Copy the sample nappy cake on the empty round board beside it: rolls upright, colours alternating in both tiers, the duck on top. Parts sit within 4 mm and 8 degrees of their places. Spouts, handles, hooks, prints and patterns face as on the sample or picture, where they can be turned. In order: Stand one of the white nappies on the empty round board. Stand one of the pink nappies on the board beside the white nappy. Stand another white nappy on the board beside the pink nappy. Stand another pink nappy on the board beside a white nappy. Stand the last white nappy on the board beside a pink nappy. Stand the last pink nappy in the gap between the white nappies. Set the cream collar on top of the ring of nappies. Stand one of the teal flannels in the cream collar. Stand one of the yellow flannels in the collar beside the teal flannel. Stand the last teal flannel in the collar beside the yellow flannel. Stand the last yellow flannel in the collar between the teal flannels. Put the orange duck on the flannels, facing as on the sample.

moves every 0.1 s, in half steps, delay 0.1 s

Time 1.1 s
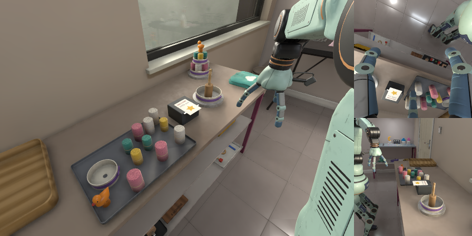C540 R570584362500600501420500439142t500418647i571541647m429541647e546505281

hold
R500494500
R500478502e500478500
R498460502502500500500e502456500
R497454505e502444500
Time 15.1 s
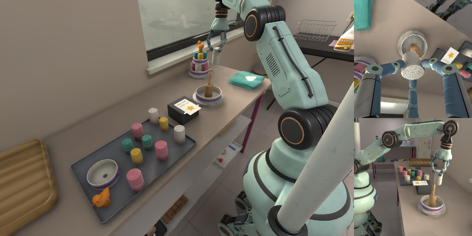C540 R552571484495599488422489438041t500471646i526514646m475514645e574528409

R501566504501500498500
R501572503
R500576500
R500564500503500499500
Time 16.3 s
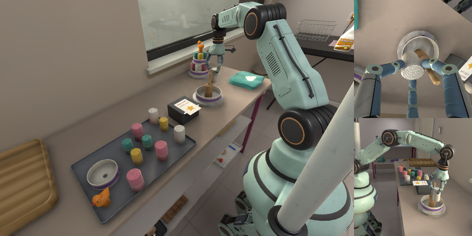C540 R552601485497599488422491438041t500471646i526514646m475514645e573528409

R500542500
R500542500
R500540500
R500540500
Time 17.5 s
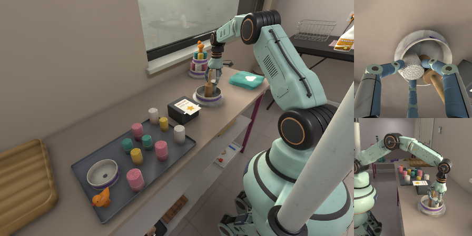C540 R552620485497599488422491438041t500471646i526514646m475514645e572532412

Rt500504499i495497498m504497499
Rt500499500i499500500m501500500
R500498500t500498500i502501500m498501500
R500496500t500496500i504502500m497502500
R500494500t500490500i509506500m491506500
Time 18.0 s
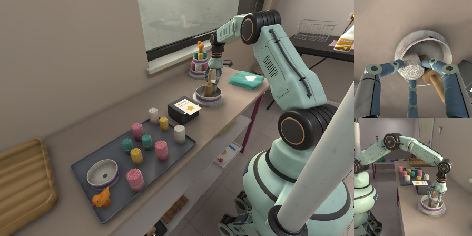C540 R552620485497599488422491438047t500468646i528515646m473515646e572532412

R502492501t500490500m491506500
R502484501
R500470500m497502500
R496448499i501501500
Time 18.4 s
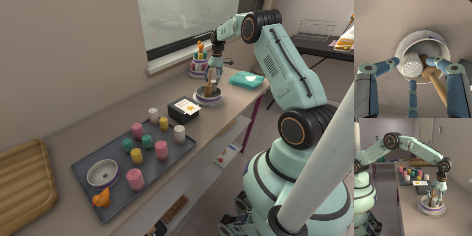C540 R552616485497599489422491438066t500458646i536520646m464520646e572531411

R496428494
R490412481
R479404469
R468412453501508498500t500500501
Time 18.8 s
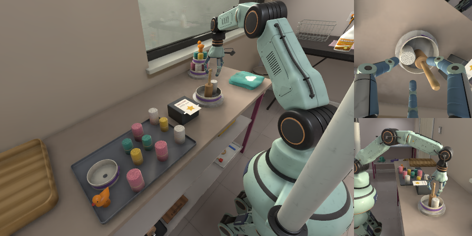C540 R550598481497599489422491438067t500458646i536520646m464520646e572523405

R460430439501520496500
R453450428500530494500
R449464422500534494500
R446478419502536494500
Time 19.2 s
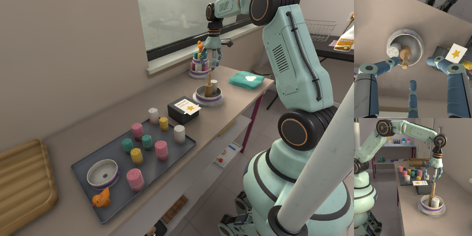C540 R540586465499600491411495455067t500458647i536520646m464520646e569511391

R446490419502538494500
R447498417500538494500
R445504417502536494500
R445510417502536494500
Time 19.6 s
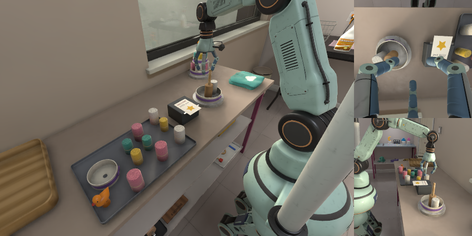C540 R528585447501600493402500482067t500458647i536520646m464520646e567503378

R447514417501538496500
R446516419501538496500
R448518420503536497500
R447520417504538495500
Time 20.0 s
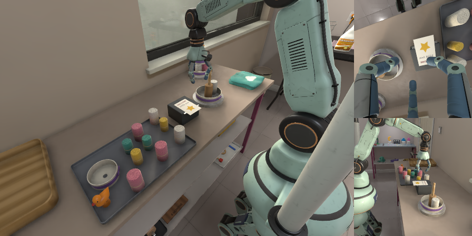C540 R517589429502600495401503510067t500458647i536520646m464520646e565499368

R447520417504538495500
R447522417503538497500
R446522419503538497500
R448520420503538497500
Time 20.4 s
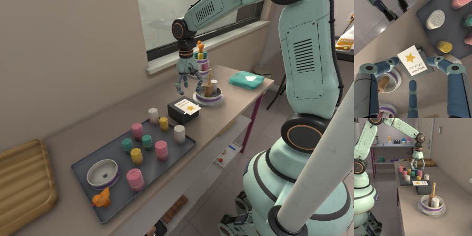C540 R505593411505600497408505538067t500458647i536520646m464520646e562498361

R447520417503536497500
R447522417503538499500
R448522420503538499500
R447522417505538498500
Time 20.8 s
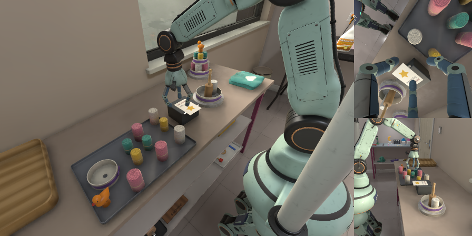C540 R494598393506600498422506563067t500458647i536520646m464520646e557498357

R447522417505538498500
R447522417505538498500
R449522418504536499500
R449522418504536499500
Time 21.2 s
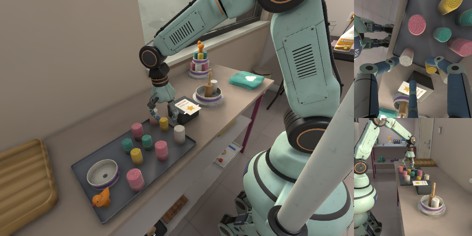C540 R482603375508600501443504582067t500458647i536520646m464520646e550501352

R449522418504538499500
R446522419504538499500
R446522419507538498500
R449522418507536498500
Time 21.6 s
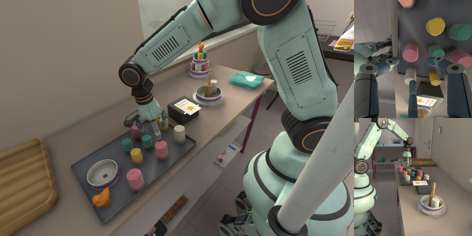C540 R471608357511599503469501595067t500458647i536520646m464520646e539506347

R449522418506536500500
R449522418506538500500
R448522420506538500500
R453520428506532502500
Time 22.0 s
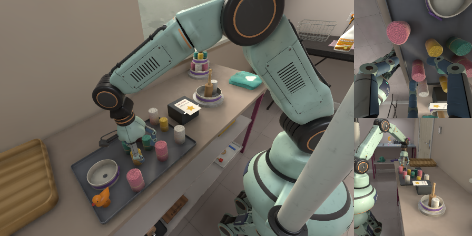C540 R459612339513599505497495600067t500458647i536520646m464520646e529514339

R463516442504526501500
R474510459502520501500
R483508475502512501500
R493504489
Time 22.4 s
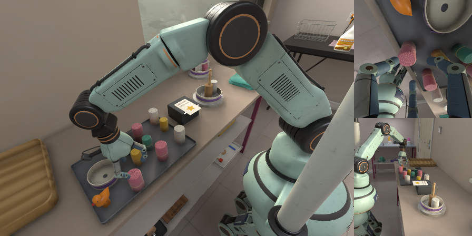C540 R453615329513599506512493599067t500458647i536520646m464520646e523519334

hold
hold
hold
R498514493
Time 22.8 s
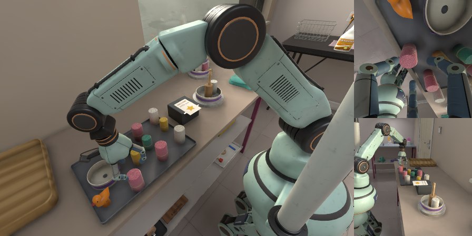C540 R453615329513599506512493599067t500458647i536520646m464520646e523519334

R498528489
R498540493
R499542497
R500534500
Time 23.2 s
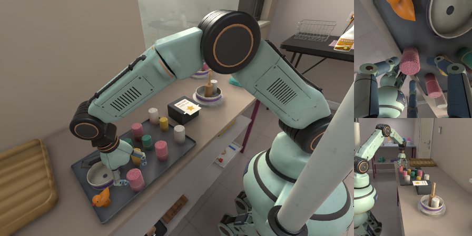C540 R452623327513599506512493599067t500458647i536520646m464520646e520522333

R500522500
R500510500
hold
hold
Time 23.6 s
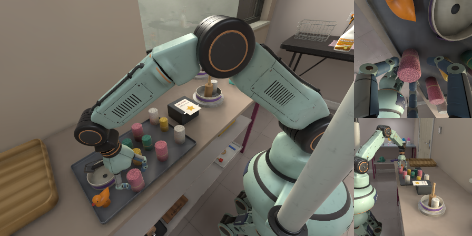C540 R452626327513599506512493599067t500458647i536520646m464520646e519523333

Rt500506500i496498501m504498501
hold
Rt500506499i496498500m504498500
Rt500506500i495497500m505498500
Rt500503500i495497500m505497500
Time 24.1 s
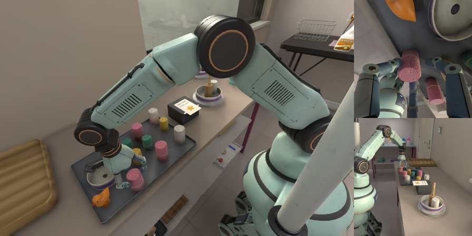C540 R452626327513599506512493599056t500465647i531518647m468519647e519523333

Rt500499500i495497500m500499500
Ri495497500
Ri495497500
Rt500501500i495497500
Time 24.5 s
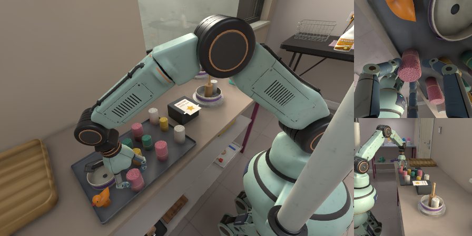C540 R452626327513599506512493599052t500464647i525514647m468518647e519523333

Ri495497500
Ri495497500
Ri495497500
Ri495497500
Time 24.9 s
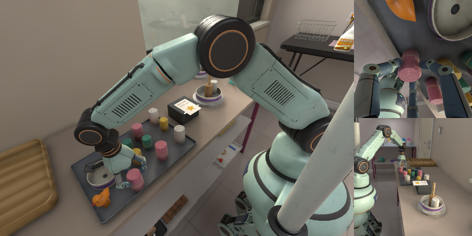C540 R452626327513599506512493599048t500464647i520511647m468518647e519523333

Rt500503499i497499498m503498499
Rt500507498i493496496m509496497
Rt500511497i489494494m514493496
R500498500t500511497i488493494m514492496
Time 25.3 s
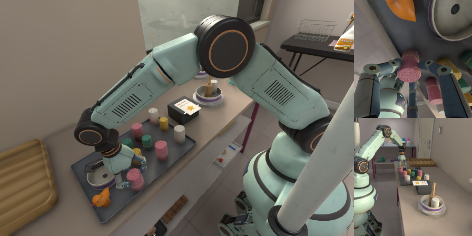C540 R452626327513599506512493599044t500466646i518510646m469518646e519523333

R500488500
R500474500
R501454504
R504434512
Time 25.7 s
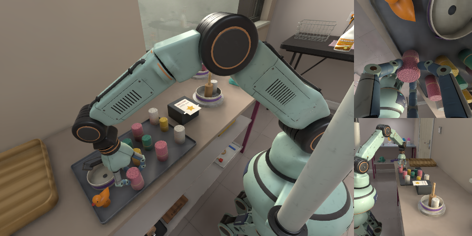C540 R452620327513599506512493599041t500468646i517509646m471517646e521521333

R515422531
R524420553500502500500
R533432573
R539450586
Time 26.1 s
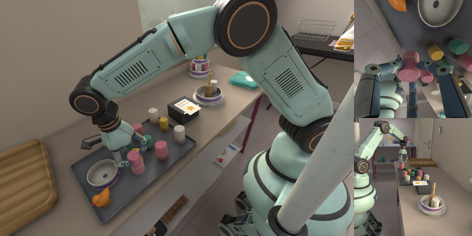C540 R457604338512599505513493599039t500468646i517509645m471516646e530512338

R542468596
R542480598
R543488598501502498500
R545494599
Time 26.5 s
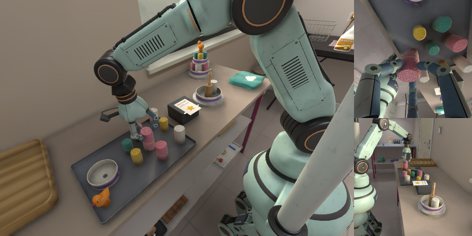C540 R467599359513599505514493599039t500468646i517509645m472516646e538506347

R545496599
R543496598
R543498598500502500500
R545498601
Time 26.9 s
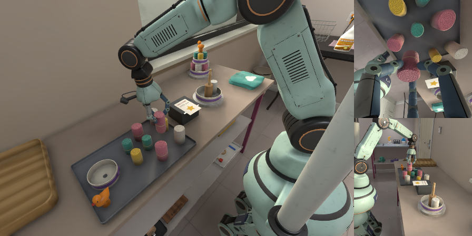C540 R476598381513599504515494599039t500469646i517509645m472516646e544504354

R545498599
R545498599
R545498599
R545498599501502498500
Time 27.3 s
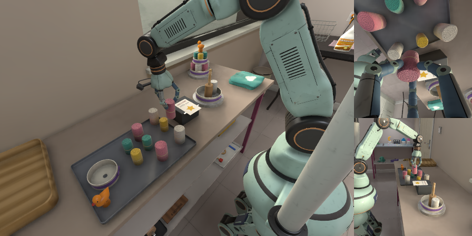C540 R486598403513599504515494599039t500469646i516509645m472516646e548504362

R543496598
R545498599
R545498601i491495496m510495497
R545498599502502501500
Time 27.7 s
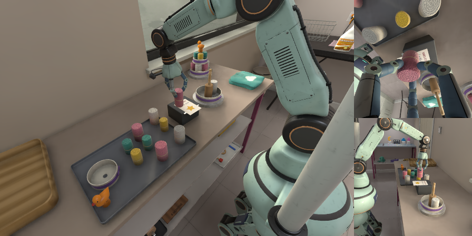C540 R496597425513599504516494599039t500469646i517509645m472516646e550507371

R543498598
R545498599
R545498599
R545498599
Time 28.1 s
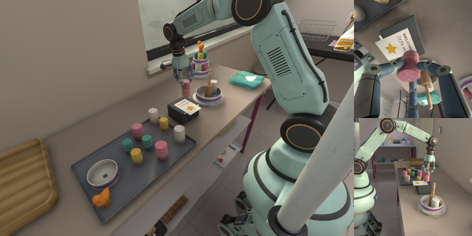C540 R506596447513599504517494598039t500469646i517509645m472516646e552512382

R544500596500502500500
R545500599
R547498600
R550498597
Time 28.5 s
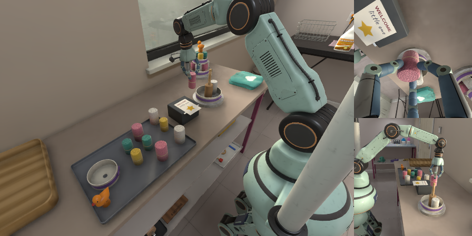C540 R516596469513599504518494598039t500469646i517509645m472516646e553521395

R558498587503502499500
R568500577
R570500559
R566500541
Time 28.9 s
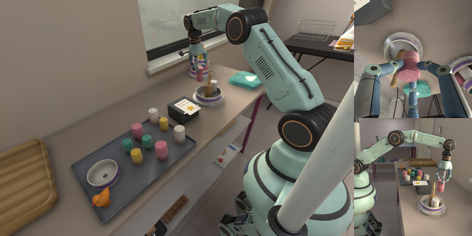C540 R530596486513599504519494598039t500469646i517509645m472516646e558530405

R550498522
R531498509
R514498503
hold
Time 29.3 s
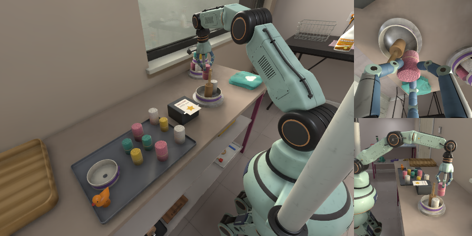C540 R538596489513599505518493598039t500469646i517509645m472516646e561530406

hold
hold
R498508499498500499500
R496514499
R494516498496500501500
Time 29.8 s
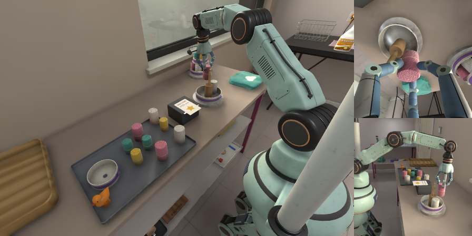C540 R537597489514599504518494598039t500469646i517509645m472516646e561531407

R496514499
R498516499i491496497
R498518499
R500522500
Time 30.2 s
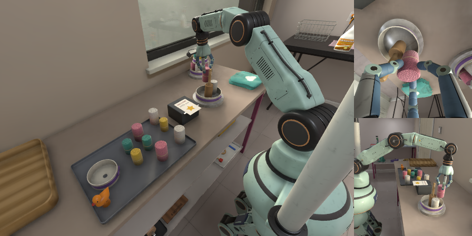C540 R537601489513599502518495598039t500469646i517509646m472516646e561532408

R500528500
R500536500
R501542498
R501544498
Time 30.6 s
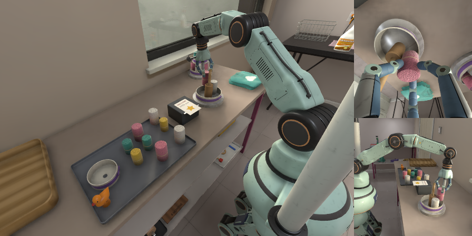C540 R537608489513599502519495598039t500469646i517509646m472516646e560533408

R500542500
R500540500
R500536500
R501532498
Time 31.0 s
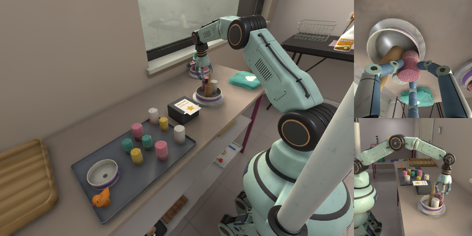C540 R537617489513599502519495598039t500469646i517509646m472516646e560536410

R501526498
R500516500
R500510500
R500506500
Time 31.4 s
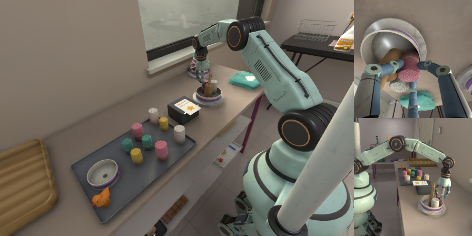C540 R537622489513599502518495598039t500469646i517509646m472516646e559537410

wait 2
R500500500t500504499i495498498m505497499
Rt500499500i500500501m501500500
Rt500498500i502501500m498501500
R500498500t500496500i504502500m497502500
R500496500t500490500i515509500m491505500
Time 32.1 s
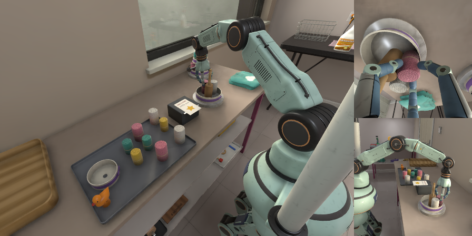C540 R537621489513599502519495598044t500466646i518510646m469517646e559537410

R500492500t500489500i519511500m490506500
R500482500t500495500i514509500m495503500
R498472499m501500500
R490454492
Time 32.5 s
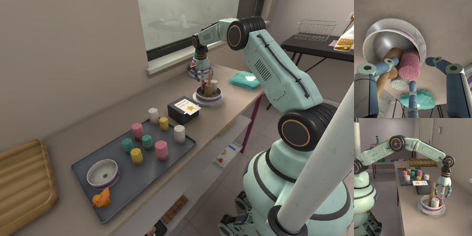C540 R537618489513599502519495598068t500458646i535520647m462522646e560535410

R480444480498496499500m502499500
R456458457498488499500
R434482434498482499500
R425496424496478499500
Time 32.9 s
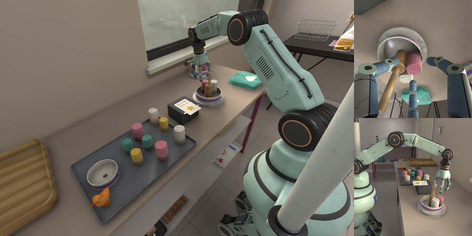C540 R528609480513599503511496599067t500458646i536521647m464521646e556528403

R424504422496478499500
R431508420496478501500
R437506416496478501500
R446504408496478501500
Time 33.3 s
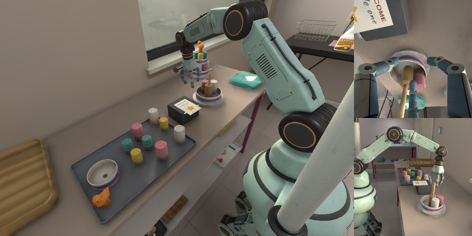C540 R512611462514599502493499600067t500458646i536521647m464521646e550522393

R454504403496480501500
R461506401496480501500
R465506401496478499500
R468504399496478499500
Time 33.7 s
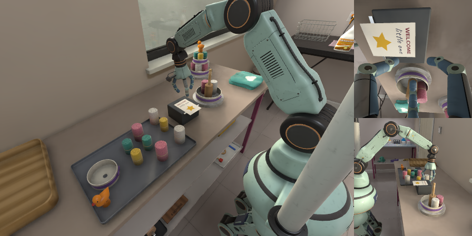C540 R503612440514599503477501597067t500458646i536521647m464521646e548514382

R472504399496480501500
R475504398496480501500
R478504396496478501500
R480504395496478501500
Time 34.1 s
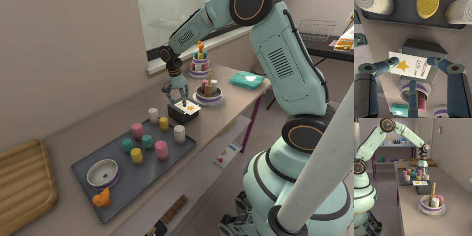C540 R498613417513599503462503592067t500458646i536521647m464521646e548508371

R480504395494478498500
R480504395494480498500
R483504398496480501500
R486504408496482501500
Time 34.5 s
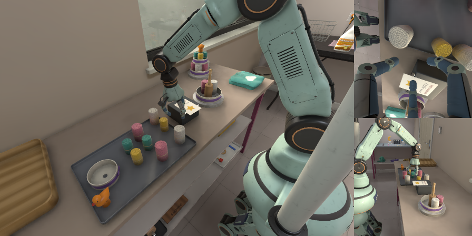C540 R494614394514599502447505585067t500458646i536521647m464521646e548504361

R491504425496484501500
R493502449496490499500
R496502469498494499500
R497502486
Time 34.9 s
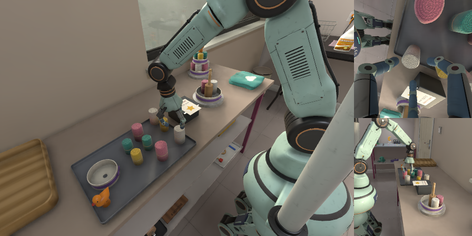C540 R492615382514599502440507580067t500458646i536521647m464521646e548502356

R499500496
hold
hold
R503514503
R507530505
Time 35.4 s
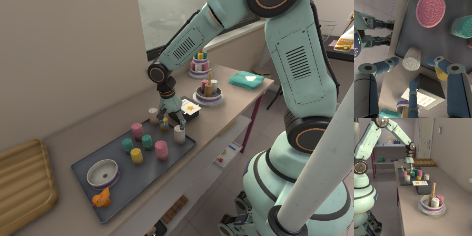C540 R493616381514599502440507580067t500458646i536521647m464521646e548502356

R505540504
R503542503
R502532501
R500522500
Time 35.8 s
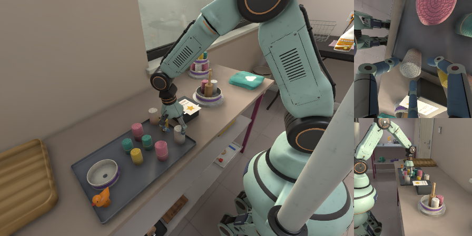C540 R493624382514599502440507580067t500458646i536521647m464521646e544505358

R500510500
hold
R500500500
hold
Rt500504500i496497500m504498500
hold
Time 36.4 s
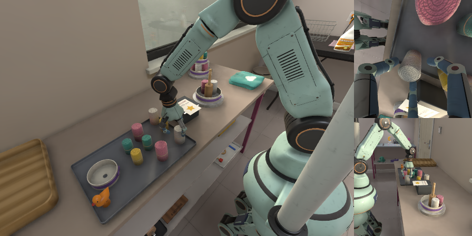C540 R493625382514599502440507580067t500458646i536521647m464521646e544506358

Rt500504500i496497500m504498500
Rt500504500i496498500m504497500
Rt500504500i496498500m504497500
Rt500504500i496498500m504497500
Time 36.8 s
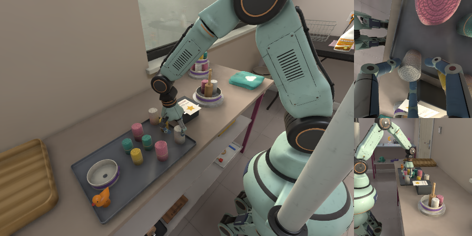C540 R493625382514599502440507580056t500463646i531518647m469518646e544506358

Rt500499500i496498500m499500500
Ri496498500
Ri496497500m499500500
Ri496497500
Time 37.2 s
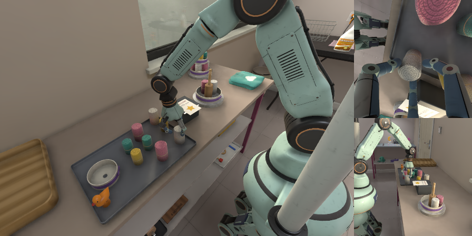C540 R493625382514599502440507580053t500463646i526515647m469518647e544506358

Ri496497500
Ri496498500
Ri495498500
Ri495498500
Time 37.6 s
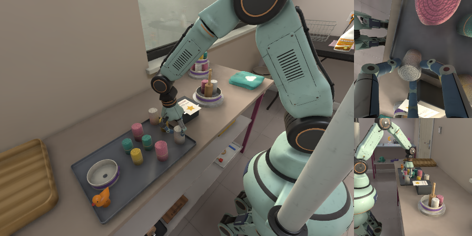C540 R493625382514599502440507580049t500463646i522512647m469518647e544506358

Ri498499500
Rt500503500i496497498m505497499
Rt500508498i491495495m511494497
Rt500510498i488493494m514492496
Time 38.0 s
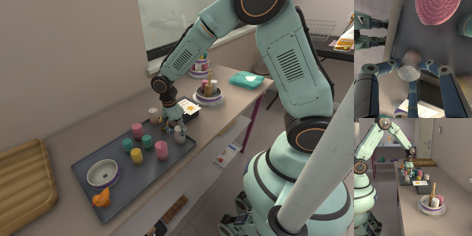C540 R493625382514599502440507580047t500463646i519511647m469517647e544506358

R500498500
R500488500t500509498m512494496
R500476500m511494496
R501454504
